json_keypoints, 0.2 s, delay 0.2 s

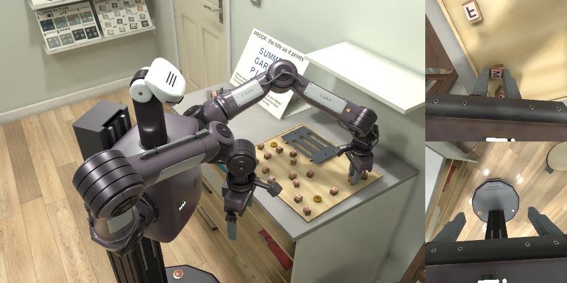R 306 -30 229, 0 0 -100, 0 -100 0, 110. L 563 453 32, 1 0 -100, -54 84 0, 23. Base. Camera 531 -653 1004, -34 71 -62, 92 39 -4
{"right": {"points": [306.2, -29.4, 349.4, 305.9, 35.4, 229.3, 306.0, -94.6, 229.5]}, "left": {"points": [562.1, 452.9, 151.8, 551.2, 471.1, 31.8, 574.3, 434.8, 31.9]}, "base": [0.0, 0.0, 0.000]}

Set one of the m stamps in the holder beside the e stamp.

{"right": {"points": [306.3, -29.4, 349.2, 306.2, 35.5, 229.2, 306.2, -94.5, 229.3]}, "left": {"points": [561.4, 453.5, 169.7, 552.5, 468.2, 49.6, 571.3, 438.6, 49.7]}, "base": [-0.2, -0.1, 0.000]}
